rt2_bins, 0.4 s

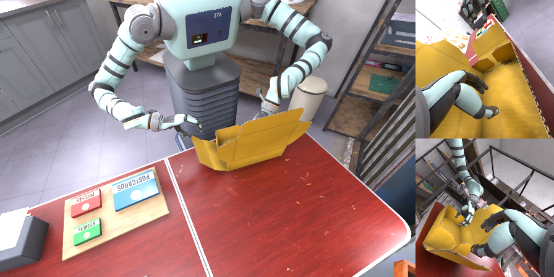R 420 -204 146, 30 56 -77, 34 69 64, 40, tips 13 13 104, 18 66 105, 4 65 105. L 477 15 68, -1 0 -100, -38 92 0, 40, tips 13 -13 104, 18 -66 105, 3 -66 105. Base. Camera 875 -333 636, -62 24 -75, 41 91 -5

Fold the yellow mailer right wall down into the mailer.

0 138 80 82 152 118 122 130 128 128 128 128 128 128 128 128 128 128 128 91 128 128 129 126 128 128 128 128 128 128 128 128 128 128 128 128
